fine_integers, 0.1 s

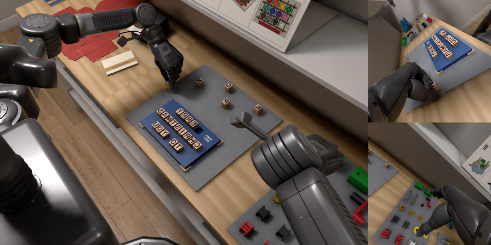R 434 -210 1032, 0 0 -100, 100 0 0, 96, tips 15 -12 123, 21 106 124, 4 106 125, -13 107 122, -28 104 102. L 501 347 840, 0 1 -100, -2 100 1, 5, tips 15 -32 125, 15 -61 126, 6 -44 69, -9 -40 61, -21 -39 55. Base. Camera 115 -338 1612, 32 52 -79, 77 -63 -11
43405,-21006,103174,-22206,-22207,50,9600,1496,-1205,12306,2111,10564,12424,395,10632,12533,-1254,10668,12163,-2814,10435,10223,50138,34698,84030,344,-31385,-84,492,1495,-3249,12455,1538,-6085,12580,649,-4397,6862,-934,-3991,6077,-2074,-3900,5477,0,0,0

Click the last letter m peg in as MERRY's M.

43425,-21003,103173,-22200,-22196,36,9600,1492,-1200,12307,2113,10562,12425,393,10631,12533,-1256,10666,12164,-2815,10434,10224,50445,33720,84275,4695,-31016,-70,0,1579,-4178,12217,1625,-5255,12327,647,-4397,6606,-992,-4045,5807,-2072,-3946,5309,4,2,0
